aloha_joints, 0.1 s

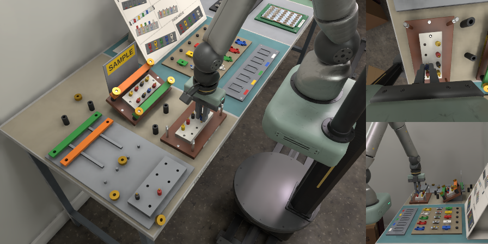R joints -34 24 18 129 -15 28 -26, 292 295 59, 0 1 -100, 100 -1 0, 11. Torso joints 499. Base. Camera 18 841 755, 34 -54 -77, -84 -55 2
[-0.587, 0.424, 0.314, 2.250, -0.270, 0.495, -0.451, 0.10, 0.499, 0.000, 0.000, 0.000]

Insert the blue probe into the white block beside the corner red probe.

[-0.594, 0.436, 0.307, 2.250, -0.279, 0.483, -0.443, 0.06, 0.499, 0.000, 0.000, 0.000]
